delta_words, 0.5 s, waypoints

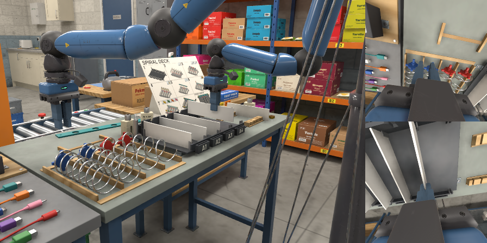R 128 266 1159, 1 100 0, 64 0 77, 3. L -347 249 856, 0 100 0, 63 0 78, 17. Base. Camera 1219, 0 27 96, 100 -1 0

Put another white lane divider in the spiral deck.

R down 2 tipaway 0 close 3 L right 1 up 1 tipaway 0 B500500500
